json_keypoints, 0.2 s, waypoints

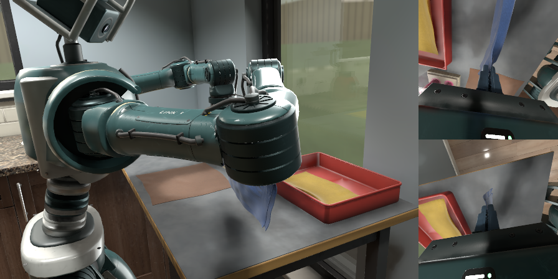R 361 -256 138, 1 0 -100, -100 -2 -1, 2. L 356 -71 136, 2 0 -100, -100 -2 -2, 3. Base. Camera 10 -812 406, 36 89 -27, 92 -39 -6
{"right": {"points": [360.0, -255.4, 257.7, 372.3, -255.3, 137.8, 349.9, -255.9, 137.6]}, "left": {"points": [353.3, -70.6, 255.7, 344.7, -71.0, 135.5, 367.3, -70.5, 136.0]}, "base": [0.0, 0.0, 0.000]}

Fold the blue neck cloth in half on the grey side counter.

{"right": {"points": [370.7, -253.5, 278.6, 385.5, -253.2, 159.1, 365.5, -253.5, 158.2]}, "left": {"points": [364.6, -70.1, 277.6, 360.1, -69.5, 157.3, 380.0, -69.3, 158.2]}}
